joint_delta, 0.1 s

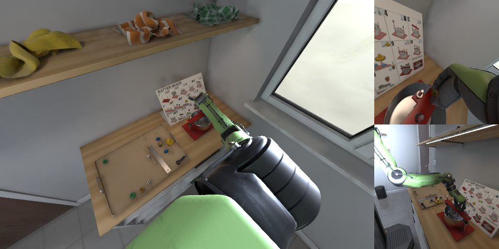R joints 18 37 68 -73 73, 500 -562 160, 6 -2 -100, 18 -98 3, 14, tips 15 32 124, 24 60 126, 6 61 125, -10 43 55. Torso joints 877. Base. Head -41 53. Camera 106 -49 825, 46 -40 -80, -65 -76 0

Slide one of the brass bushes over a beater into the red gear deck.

R498499499503501486t502509498i499494498m500497499r500500500 B500500500 E500500
